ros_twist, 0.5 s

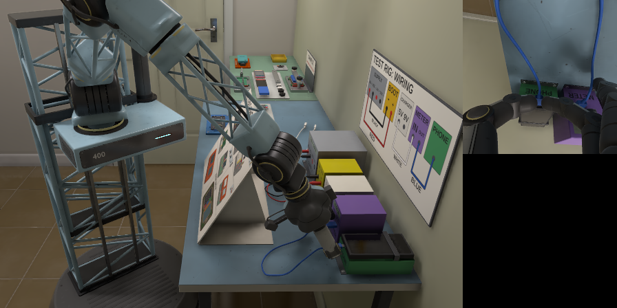R 761 265 57, 27 44 -86, -86 52 -1, 5, tips 0 -16 159, 30 94 176, 0 12 161, -30 94 176. Base. Camera 1170 -339 683, -70 53 -49, 60 80 1

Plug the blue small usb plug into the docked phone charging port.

twist: {linear: {x: 0.003, y: 0.000, z: -0.002}, angular: {x: 0.00, y: 0.00, z: 0.00}}
gripper: {position: 0.000}
thumb: {thumb_x: 0.000, thumb_y: 0.000, thumb_z: 0.000}
index: {index_x: 0.000, index_y: 0.000, index_z: 0.000}
middle: {middle_x: 0.000, middle_y: 0.000, middle_z: 0.000}
ring: {ring_x: 0.000, ring_y: 0.000, ring_z: 0.000}
cmd_vel: {linear: {x: 0.000, y: 0.000}, angular: {z: 0.000}}
